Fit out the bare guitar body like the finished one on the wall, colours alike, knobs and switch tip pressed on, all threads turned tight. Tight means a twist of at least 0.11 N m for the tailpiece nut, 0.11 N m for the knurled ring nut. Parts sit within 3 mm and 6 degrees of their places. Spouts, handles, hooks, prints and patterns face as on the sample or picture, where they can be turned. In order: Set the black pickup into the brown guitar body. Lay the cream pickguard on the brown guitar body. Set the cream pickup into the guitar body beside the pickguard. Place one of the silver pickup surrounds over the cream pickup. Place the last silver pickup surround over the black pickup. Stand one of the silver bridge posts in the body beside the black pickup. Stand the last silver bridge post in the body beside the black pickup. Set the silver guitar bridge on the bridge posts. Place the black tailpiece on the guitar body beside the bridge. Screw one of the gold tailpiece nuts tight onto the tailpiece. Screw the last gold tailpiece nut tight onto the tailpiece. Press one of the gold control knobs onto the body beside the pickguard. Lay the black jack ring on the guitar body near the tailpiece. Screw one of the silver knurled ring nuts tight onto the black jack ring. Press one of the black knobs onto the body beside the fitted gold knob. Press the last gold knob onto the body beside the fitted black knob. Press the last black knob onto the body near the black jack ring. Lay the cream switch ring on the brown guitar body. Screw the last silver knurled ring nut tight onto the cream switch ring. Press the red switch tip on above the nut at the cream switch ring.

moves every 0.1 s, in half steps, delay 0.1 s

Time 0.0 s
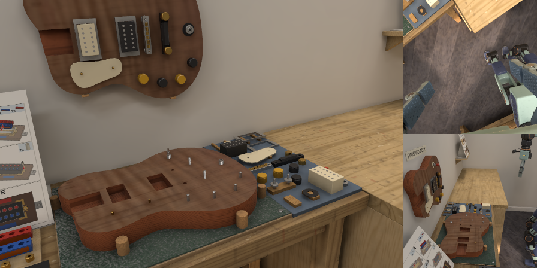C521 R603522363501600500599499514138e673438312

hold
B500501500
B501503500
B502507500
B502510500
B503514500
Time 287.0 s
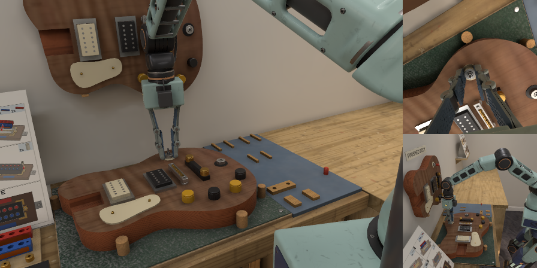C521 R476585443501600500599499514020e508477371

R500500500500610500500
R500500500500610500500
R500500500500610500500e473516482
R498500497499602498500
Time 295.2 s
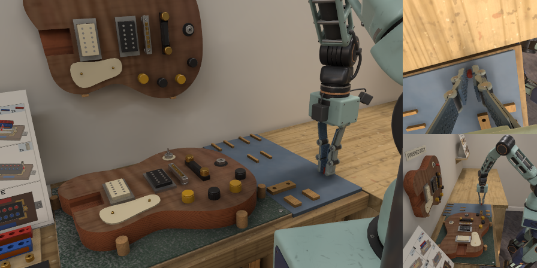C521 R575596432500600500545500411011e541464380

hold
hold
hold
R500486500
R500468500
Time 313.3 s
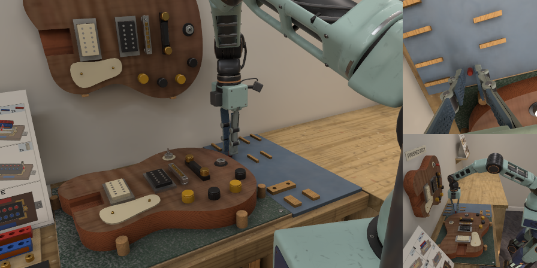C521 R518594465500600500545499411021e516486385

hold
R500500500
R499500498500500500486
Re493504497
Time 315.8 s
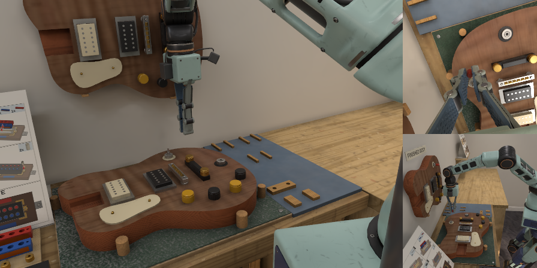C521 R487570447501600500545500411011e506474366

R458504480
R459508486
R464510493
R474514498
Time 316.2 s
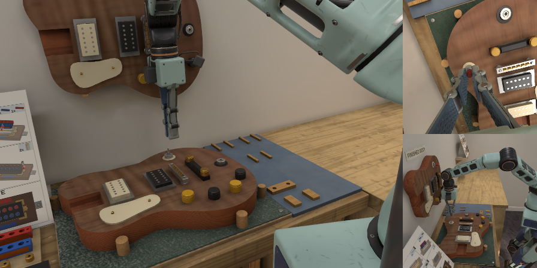C521 R478572443501600500545500411011e503475363

R490516500
R497516499
R500514500
R500510500
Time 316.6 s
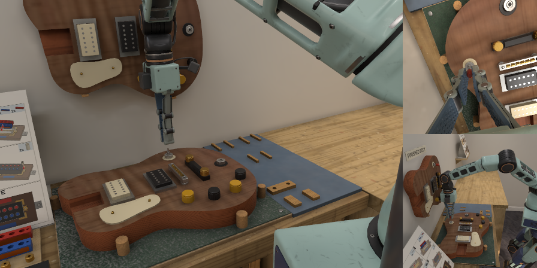C521 R476575443501600500545500411011e502478364

hold
hold
hold
R498502501
R498506501
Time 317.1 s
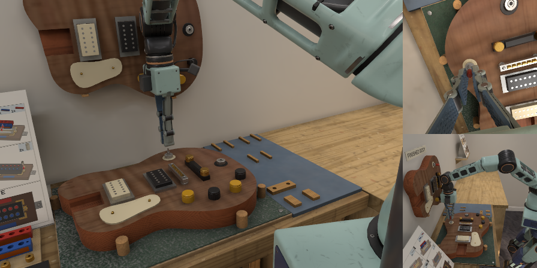C521 R476576443501600500545500411011e502478364

R500508500
R500508500e494508499
R500508500e493508500
R500508500
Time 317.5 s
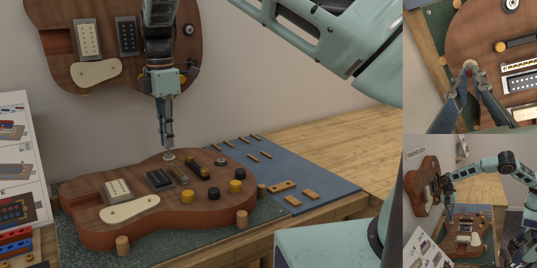C521 R476578443501600500545500411011e501479364

hold
hold
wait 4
R498500501
hold
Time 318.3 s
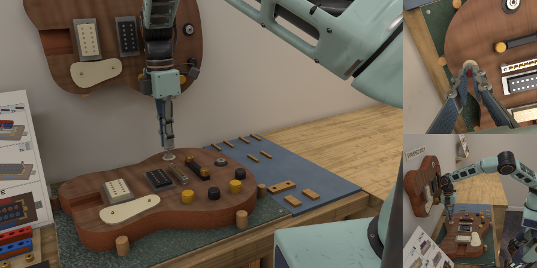C521 R476578443501600500545500411011e500479364

hold
R497500499
hold
R499500498
hold
R502502499
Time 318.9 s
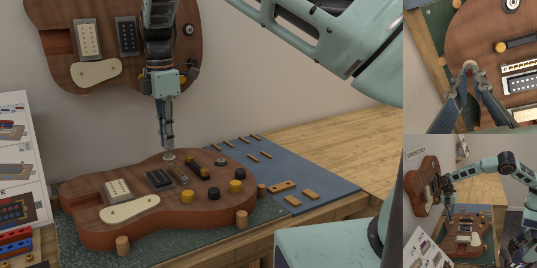C521 R476578443501600500545500411011e500479364

hold
R503502501
hold
R502502503
R499502503
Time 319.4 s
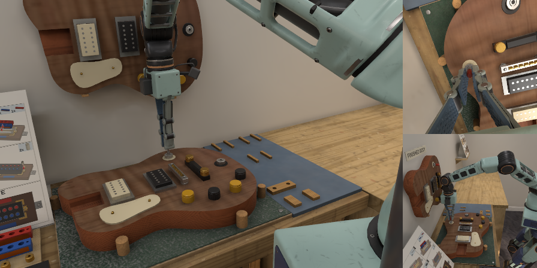C521 R476578443500600500545500411011e501479364

hold
R498502504
R497502502
R498502501
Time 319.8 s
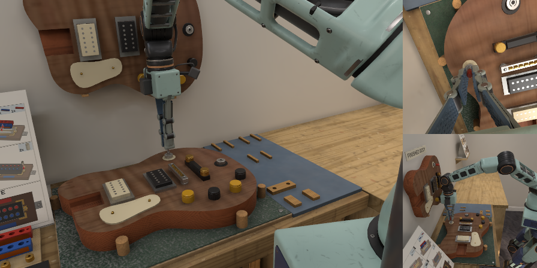C521 R476578443501600500545499411011e501480364

hold
R500502500
hold
hold
R500498500
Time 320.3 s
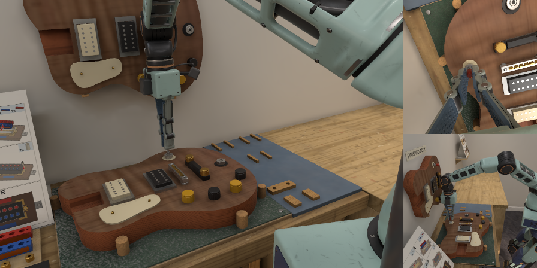C521 R476578443501600500545500411011e501479364

R500492500
R500488500
R500488500
hold
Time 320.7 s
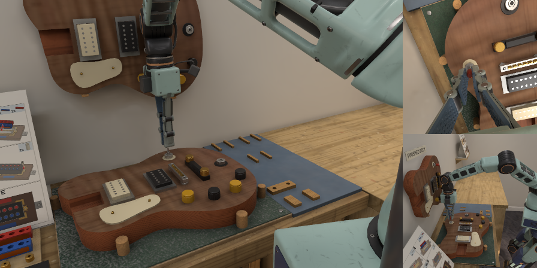C521 R476576443501600500545500411011e501479364

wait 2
R498502501
R498506501
R500508500
R500508500
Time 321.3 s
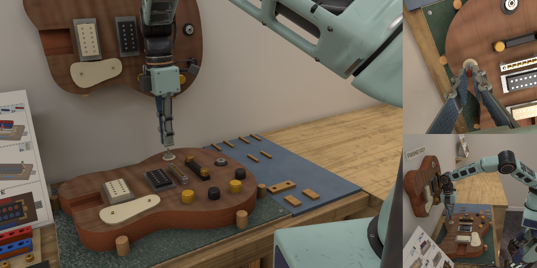C521 R476576443501600500545500411011e501479364

R500508500
R500508500
hold
hold
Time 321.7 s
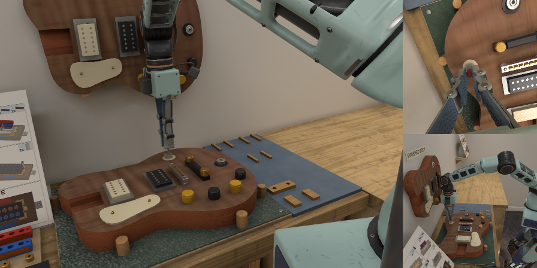C521 R476578443501600500545500411011e501479364

hold
hold
R498502501
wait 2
R497502499
hold
R499502498
hold
R501502497
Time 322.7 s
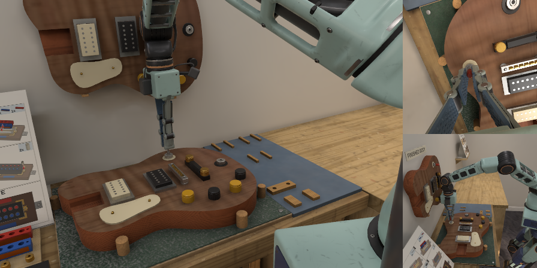C521 R476578443501600500545500411011e501479364

R502500499
hold
R501502502
R502502503
R501502504
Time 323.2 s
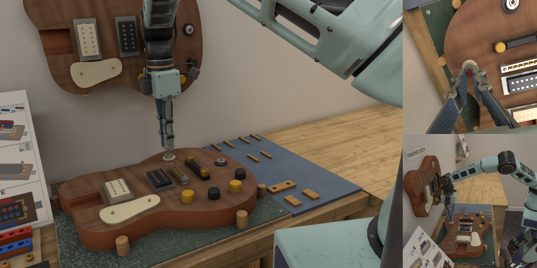C521 R476578443501600500545500411011e501479364

R498502504
hold
R497502502
R498502501
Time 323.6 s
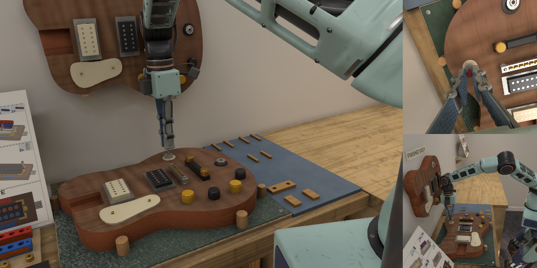C521 R476578443501600500545499411011e501480364

hold
R500502500
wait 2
R500498500
R500492500
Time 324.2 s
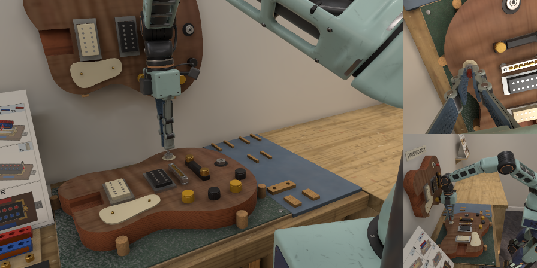C521 R476578443501600500545500411011e501479364

R500488500
R500488500
hold
hold
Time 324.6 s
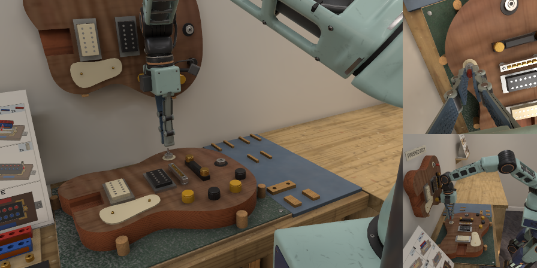C521 R476576443501600500545500411011e501478364

hold
R498502501
R498504501
R500508500
R500508500
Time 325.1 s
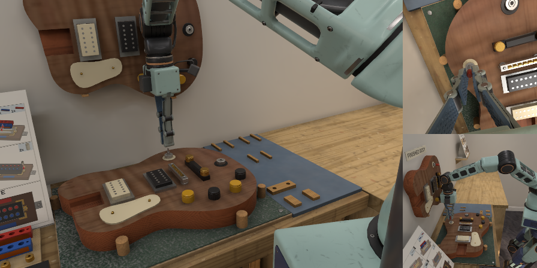C521 R476576443501600500545500411011e501479364

R500508500
R500508500
hold
R500506500
